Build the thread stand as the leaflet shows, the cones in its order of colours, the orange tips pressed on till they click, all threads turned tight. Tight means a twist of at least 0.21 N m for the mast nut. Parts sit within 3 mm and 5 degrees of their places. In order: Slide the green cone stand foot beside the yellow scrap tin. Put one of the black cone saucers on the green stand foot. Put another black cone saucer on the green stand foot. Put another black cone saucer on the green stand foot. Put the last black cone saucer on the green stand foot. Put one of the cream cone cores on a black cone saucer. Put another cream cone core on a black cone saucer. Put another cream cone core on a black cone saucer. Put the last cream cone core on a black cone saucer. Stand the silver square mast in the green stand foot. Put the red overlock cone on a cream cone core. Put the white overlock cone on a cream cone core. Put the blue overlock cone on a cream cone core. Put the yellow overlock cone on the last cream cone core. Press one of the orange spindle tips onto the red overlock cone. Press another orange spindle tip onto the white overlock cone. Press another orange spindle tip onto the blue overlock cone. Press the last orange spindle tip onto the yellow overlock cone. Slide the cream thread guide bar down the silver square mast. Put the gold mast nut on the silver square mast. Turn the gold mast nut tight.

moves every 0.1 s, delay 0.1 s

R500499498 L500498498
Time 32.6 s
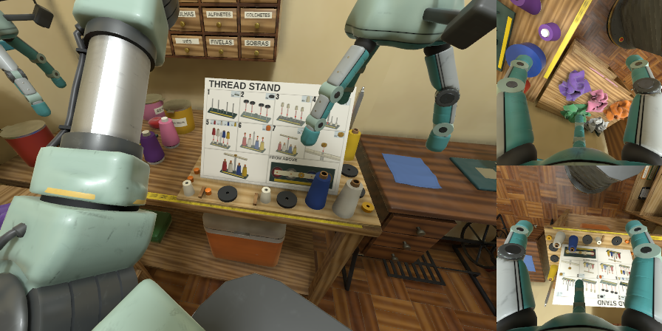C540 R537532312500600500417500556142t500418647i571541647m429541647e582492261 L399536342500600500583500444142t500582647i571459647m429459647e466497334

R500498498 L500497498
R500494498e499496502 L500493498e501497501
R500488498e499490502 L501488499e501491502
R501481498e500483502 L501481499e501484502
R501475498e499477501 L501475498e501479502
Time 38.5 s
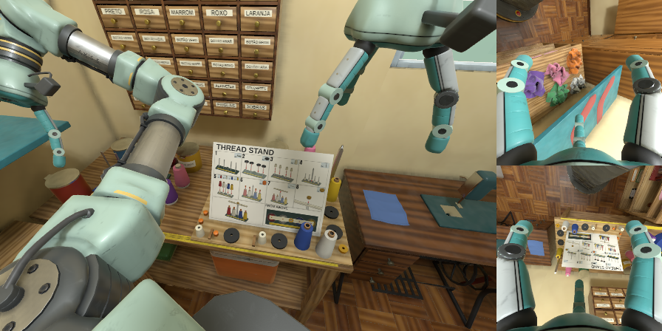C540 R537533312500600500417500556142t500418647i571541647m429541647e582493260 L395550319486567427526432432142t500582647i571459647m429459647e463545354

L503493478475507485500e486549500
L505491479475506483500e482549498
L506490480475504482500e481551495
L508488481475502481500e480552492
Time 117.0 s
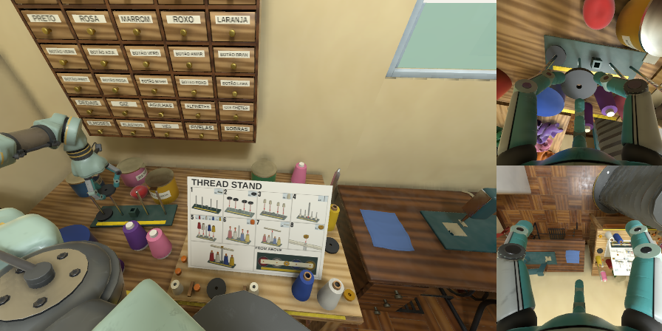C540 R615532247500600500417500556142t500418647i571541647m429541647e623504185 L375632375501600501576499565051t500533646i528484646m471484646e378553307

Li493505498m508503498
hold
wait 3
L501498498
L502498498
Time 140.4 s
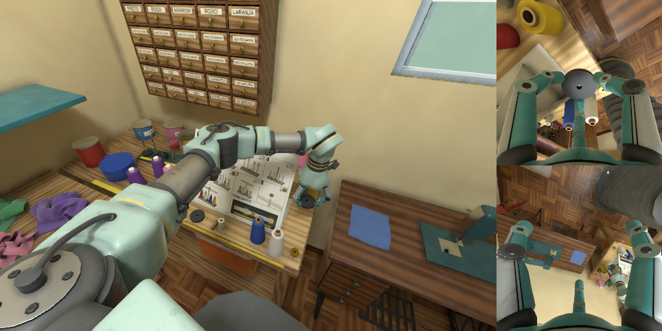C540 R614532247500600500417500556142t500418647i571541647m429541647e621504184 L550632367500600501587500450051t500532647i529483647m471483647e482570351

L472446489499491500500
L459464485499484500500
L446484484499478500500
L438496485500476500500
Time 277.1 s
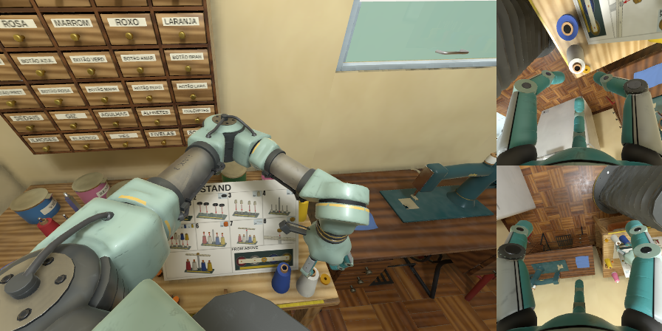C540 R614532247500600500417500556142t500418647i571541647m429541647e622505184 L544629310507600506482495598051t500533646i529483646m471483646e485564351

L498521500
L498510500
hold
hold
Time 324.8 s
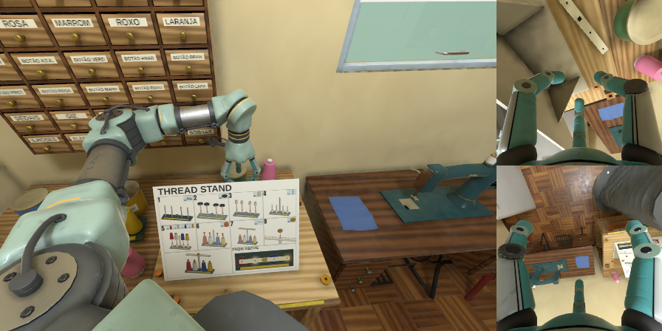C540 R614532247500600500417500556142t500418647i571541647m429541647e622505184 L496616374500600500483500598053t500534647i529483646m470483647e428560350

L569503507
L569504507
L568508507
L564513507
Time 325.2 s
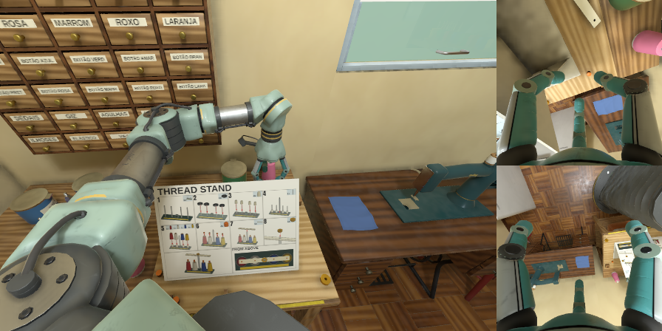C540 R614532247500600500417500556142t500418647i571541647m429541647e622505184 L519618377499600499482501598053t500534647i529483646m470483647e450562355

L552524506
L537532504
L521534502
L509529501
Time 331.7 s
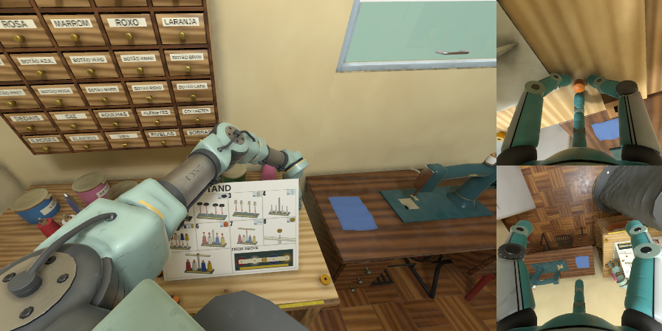C540 R614532246500600500417500556142t500418647i571541647m429541647e622505184 L537667380500600500482500598030t500523646i520489647m480489647e485570350

hold
Lt500496500i496502500m504502500
Lt500495500i495503500
Lm504503500
Lt500495500i495503500m504503500
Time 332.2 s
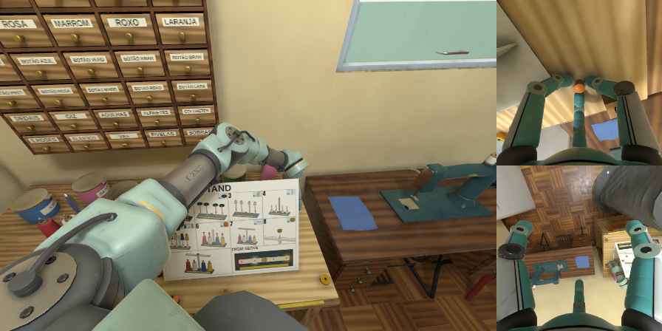C540 R614532246500600500417500556142t500418647i571541647m429541647e622505184 L537667380500600500482500598023t500519646i517490647m483490647e485570350

Lt500495500i495503500m504503500
Li495503500m505502500
Lt500499500i495503500m503501500
Lt500493496i490506494m510505494
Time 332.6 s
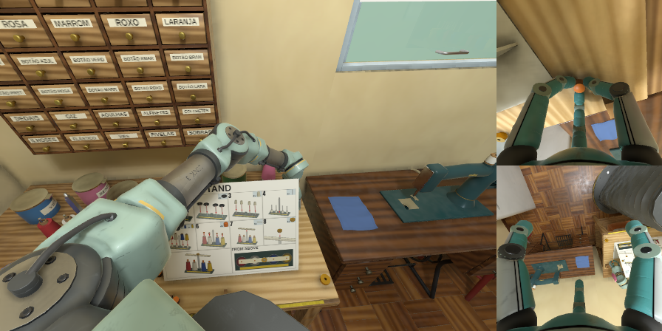C540 R614532246500600500417500556142t500418647i571541647m429541647e622505184 L537667380500600500482500598015t500516647i513492648m486492647e485570350

Lt500485492i480511486m519511487
Lt500479487i474515479m526515480
Li475514481m525515482
Li476513482
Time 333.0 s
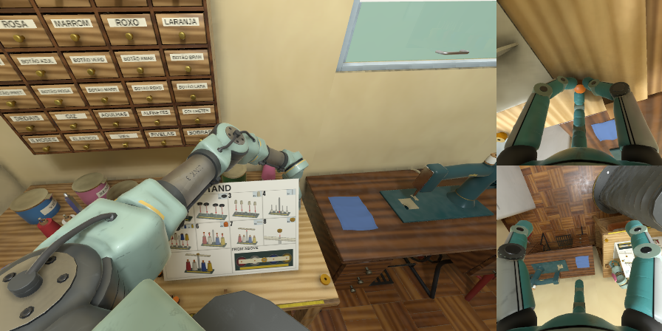C540 R614532247500600500417500556142t500418647i571541647m429541647e622505184 L537667380500600500482500598012t500514646i511494646m487493646e485570350

Lt500481489
hold
hold
L498485499
L496470499
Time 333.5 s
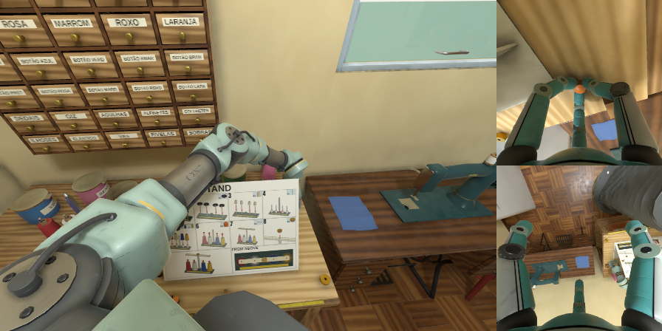C540 R614532246500600500417500556142t500418647i571541647m429541647e622505184 L537667380500600500482500598011t500514645i511494646m487493646e485570350

L489453499
L480444498
L465445497499500500500
L451451496e445463509
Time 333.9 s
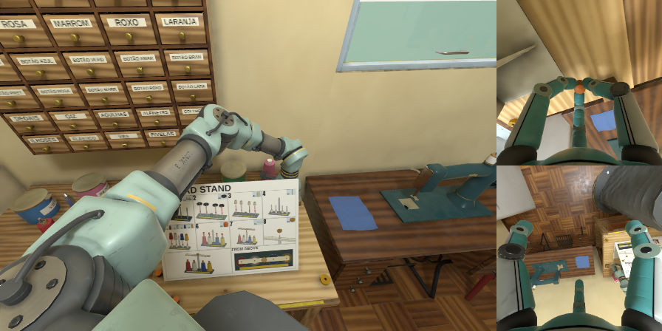C540 R614532246500600500417500556142t500418647i571541647m429541647e622505184 L533653380500600501482499598011t500514645i511494646m487493646e480560352

L439462496e437473507
L432470496e432480503
L429477495e427488498
L427481495m524516482e428494494
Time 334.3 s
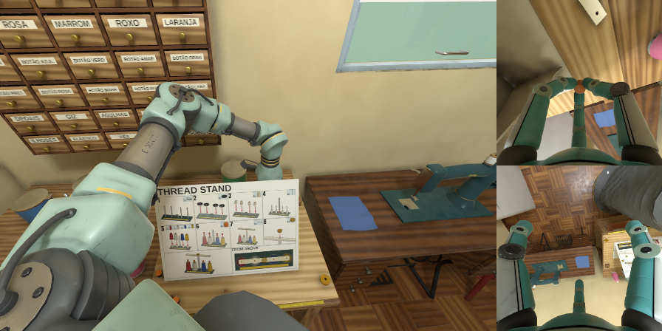C540 R614533246500600500417500556142t500418647i571541647m429541647e622505184 L515641379500600500482500598011t500514645i511494646m487493646e460549355

L427482494e427498489
L427481495e428499484
L427481495
L428482495
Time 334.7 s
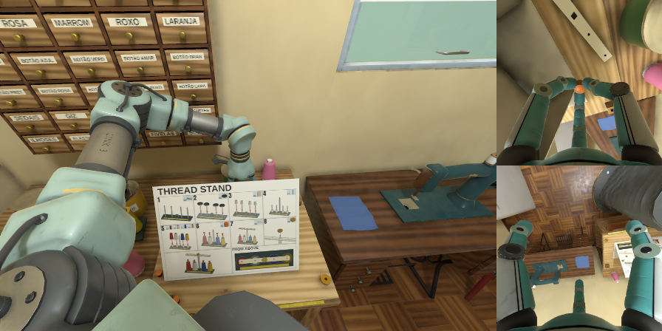C540 R614532247500600500417500556142t500418647i571541647m429541647e622505184 L491635377500600500482500598011t500514645i511494646m487493646e435546352

L428482494e436504472
L428482494
L428482494
L427482493e444514462
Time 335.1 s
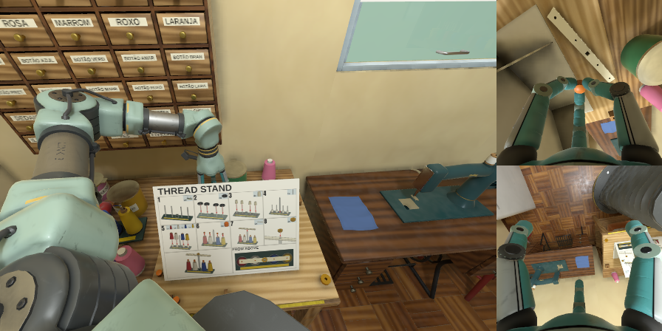C540 R614532247500600500417500556142t500418647i571541647m429541647e622505184 L468629376500600500482500598011t500514645i511494646m487493646e413547343

L428482492
L428482491
L428482490
L428482489
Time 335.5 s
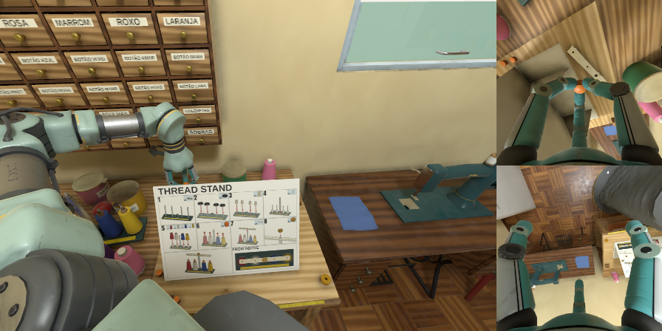C540 R614532247500600500417500556142t500418647i571541647m429541647e623505184 L444624374500600500482500598011t500514645i511494646m487493646e394552329

L429482487
L429482485
L430482484
L430481483
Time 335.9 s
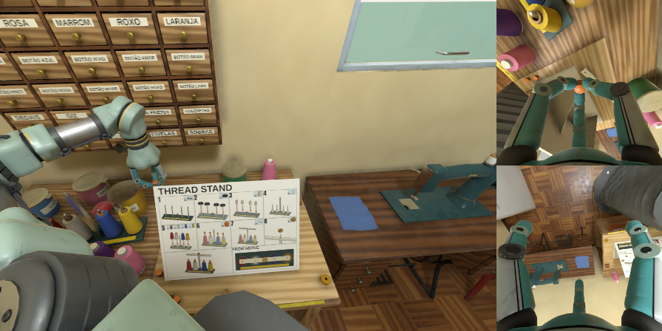C540 R614532247500600500417500556142t500418647i571541647m429541647e623505184 L421618370501600500482500598011t500514645i511494646m487493646e382559314

L430481482
L429481481e484507464
L429481480
L430481480
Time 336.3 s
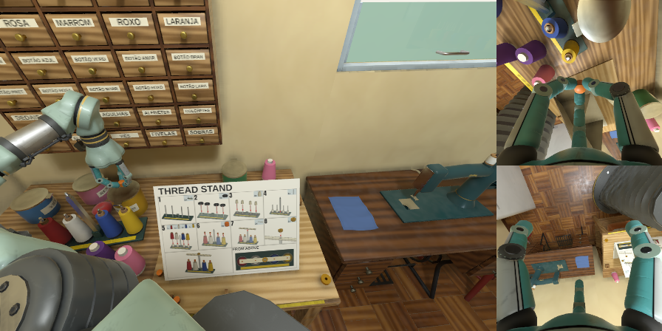C540 R615532247500600500417500556142t500418647i571541647m429541647e623505185 L398613365500600500482500598011t500514645i511494646m487493646e375563301

L430482481
L430482481
L430481480
L431481480
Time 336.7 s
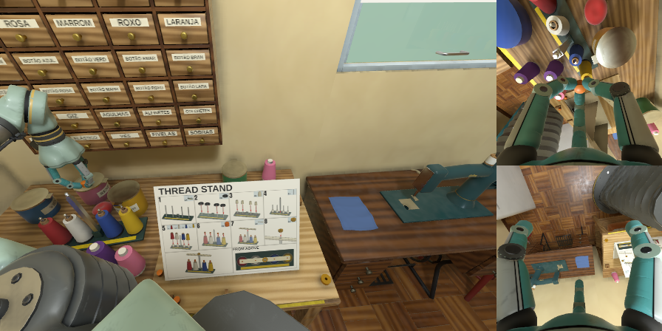C540 R615532247500600500417500556142t500418647i571541647m429541647e623505185 L375607359501600499482501598011t500514645i510494646m487493646e372561291

L430482480
L430486481t499481489i477514483m525516481
L432499481
L437514482
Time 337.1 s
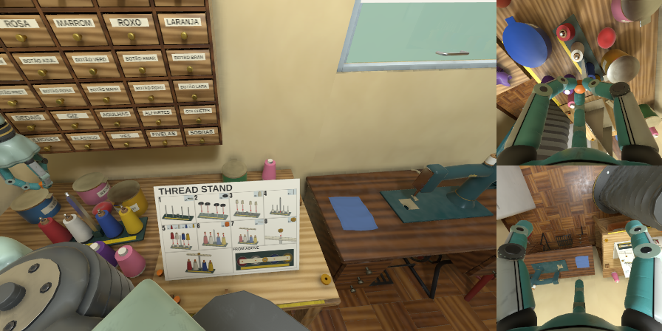C540 R615532247500600500417500556142t500418647i571541647m429541647e623505185 L352603353501600499482501598011t500514645i511494646m487493646e370555287

L450535485
L465551489e502525506
L480558493e503532503
L491557496
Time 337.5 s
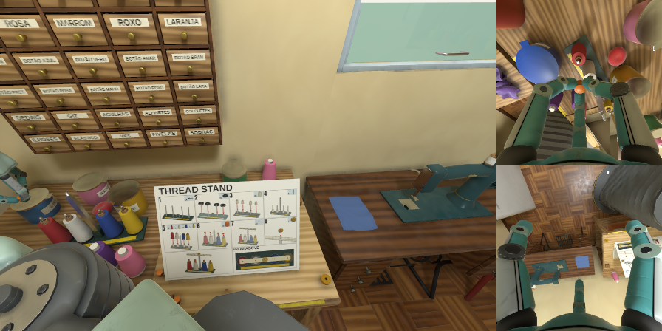C540 R615532247500600500417500556142t500418647i571541647m429541647e623505185 L336614349501600499482501598011t500514645i511494646m487493646e371557288

L497547498
L500535498
L501520498
L501509498
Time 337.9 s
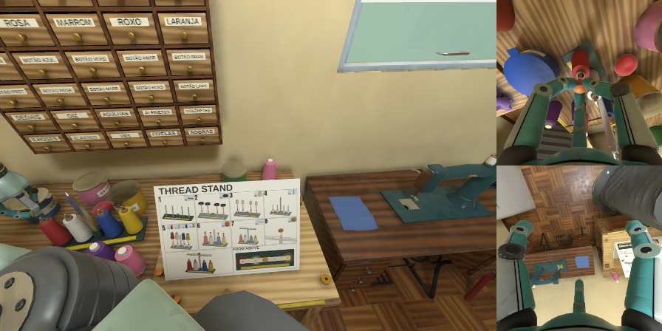C540 R615532247500600500417500556142t500418647i571541647m429541647e623505185 L335630348500600499482501598011t500514645i511494646m487493646e372566289

hold
hold
hold
hold
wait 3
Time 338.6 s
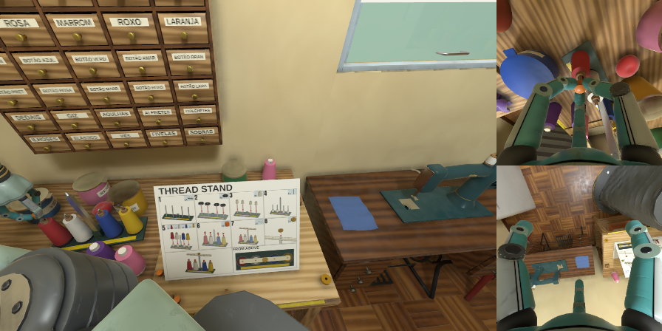C540 R615532247500600500417500556142t500418647i571541647m429541647e623505185 L335631348500600499482501598011t500514645i511494646m487493646e372567289

L501498498
L502498498
hold
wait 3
L501500499500500498500
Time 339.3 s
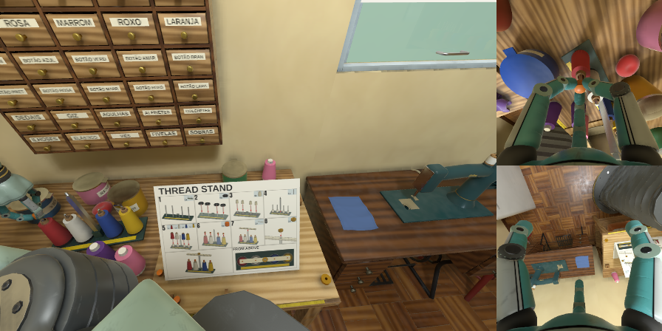C540 R615532247500600500417500556142t500418647i571541647m429541647e623505185 L335631348500600499482501598011t500514645i511494646m487493646e372567288

L501502499
L501504499500500498500
L500506499t499481489i478513484m525517481
L500505499
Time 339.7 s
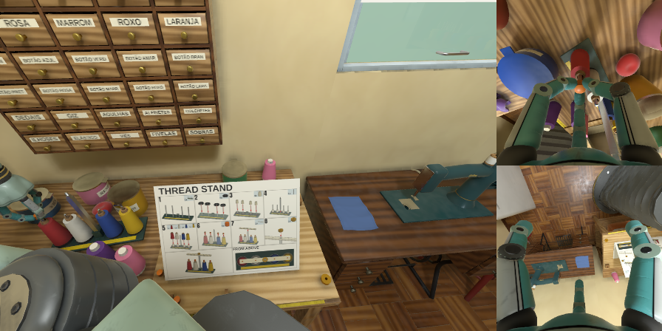C540 R615532247500600500417500556142t500418647i571541647m429541647e623505185 L336633348502600499482501598011t500514645i511494646m487493646e372568289

hold
hold
hold
hold
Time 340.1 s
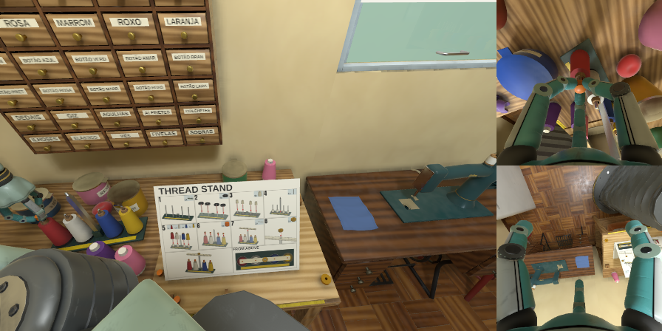C540 R615532247500600500417500556142t500418647i571541647m429541647e623505185 L336634348502600499482501598011t500514645i511494646m487494646e372568290

L501498498
L501499498t499474483i470518475m532521471
L501502498t499472481i468519472m534521468
L501504498t499472481
L501506498t499472481
L501506498
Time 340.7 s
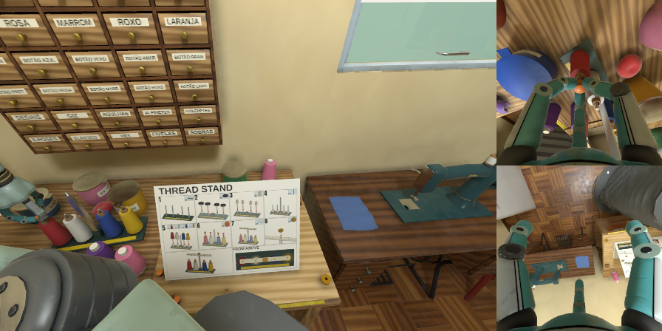C540 R615532247500600500417500556142t500418647i571541647m429541647e623505185 L336635348502600499482501598011t500514645i511494646m487494645e372569290

L501506498t499472482
hold
hold
hold
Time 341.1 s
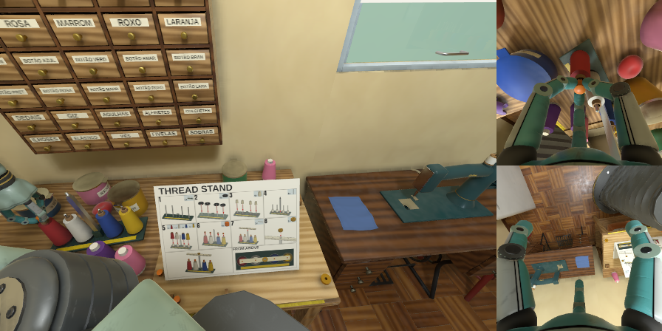C540 R615532247500600500417500556142t500418647i571541647m429541647e623505185 L335636349502600500482501598010t500514645i511495646m489494644e372569291

L501501498t499474484i470516476m530520475
L501500498t500488494i485508491m515510491
L501499498t500501500i500500501m500500501
L501497498t500502500i501499500m499499500
L501487499t500502500i502499500m498499500e499497500
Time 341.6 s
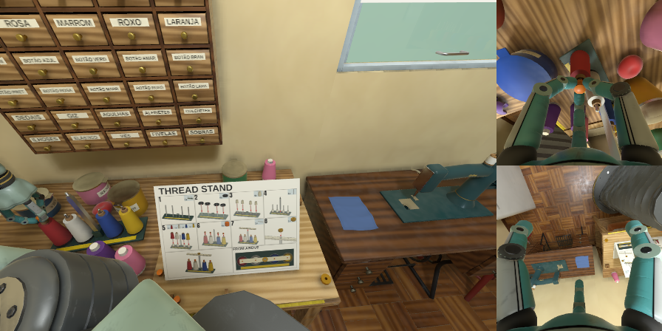C540 R615532247500600500417500556142t500418647i571541647m429541647e623505185 L336636349502600499482501598012t500515646i512494646m488493645e372569290

L500473499t500503499i502498499m497498499e498491499
L500455499t500505500i506496499m495497500
L500442498i506495500m495497501
L503433498
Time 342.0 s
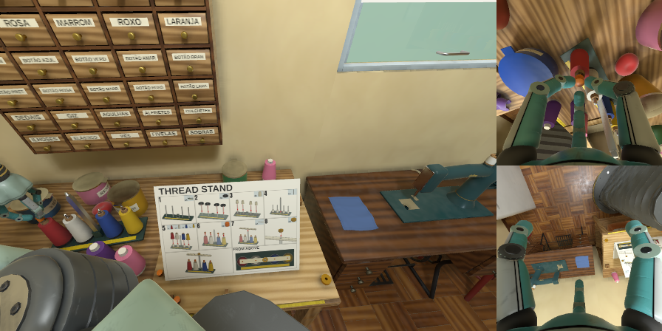C540 R615532247500600500417500556142t500418647i571541647m429541647e623505185 L336629348502600499482501598020t500519645i515492646m485491645e372566289

L508431500i502498501m497498501
L523438503t500501501e498471496
L539450505e497481494
L553473507e497496490
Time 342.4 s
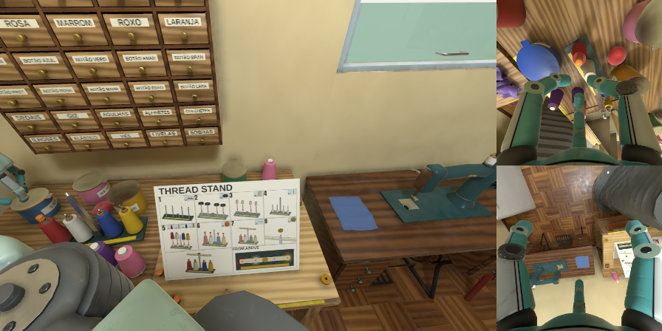C540 R615532247500600500417500556142t500418647i571541647m429541647e623505185 L338608349502600500482501598029t500522646i520489647m481489646e370555288

L562494507e498507491
Re499501501 L566512507e499517494
L567521507e500521498
L566525507e502523504
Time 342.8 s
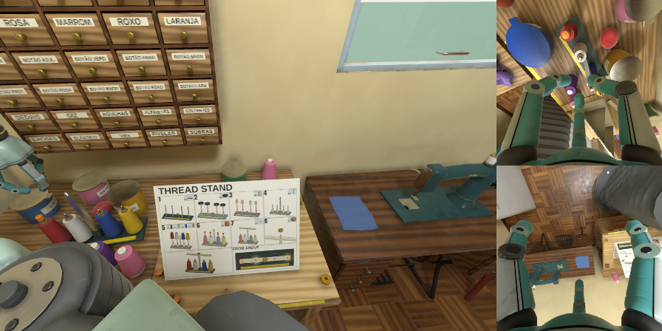C540 R615532247500600500417500556142t500418647i571541647m429541647e623505185 L356603352501600499482501598030t500523647i520489647m480488646e369555284

L566528508e504524509
L566529508
L565531507
L564532507
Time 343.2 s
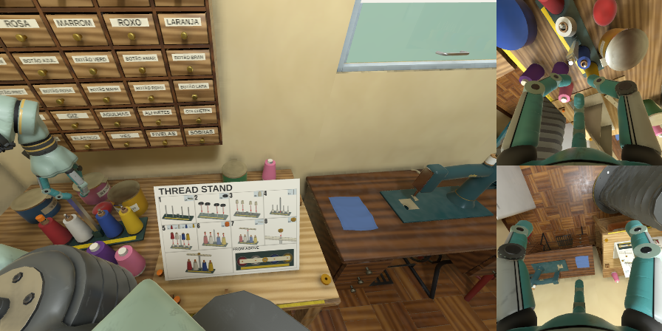C540 R615532247500600500417500556142t500418647i571541647m429541647e623505185 L378613355501600499482501598030t500523647i520489647m480488646e370564286

L563532507
L558530506e509515522
L552527505
L541522504
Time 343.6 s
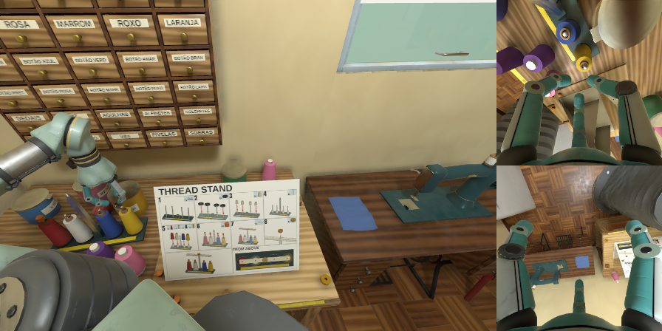C540 R615533247500600500417500556142t500418647i571541647m429541647e623505185 L398624358501600499482501598030t500523647i520489647m480488646e373569292

L531516503
L519509501
hold
hold
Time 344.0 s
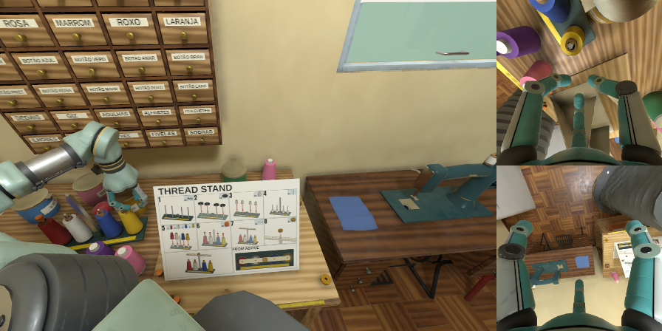C540 R615532247500600500417500556142t500418647i571541647m429541647e623505185 L409630359502600499482501598030t500523647i520489647m480488646e375570297

hold
hold
B499500500
L500499499 B492498500
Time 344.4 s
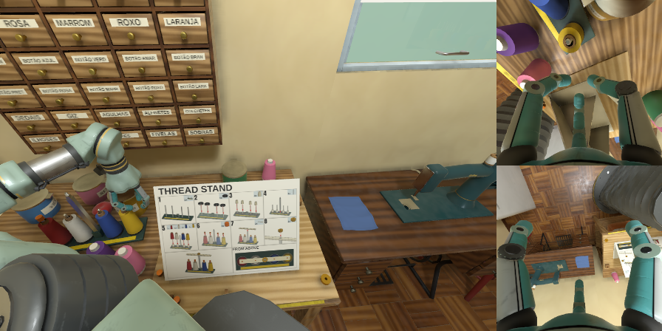C540 R615532247500600500417500556142t500418647i571541647m429541647e623505185 L410631359502600499482501598030t500523647i520489647m480488646e375570298

B478495499
B464491499
B453489499
B446487499
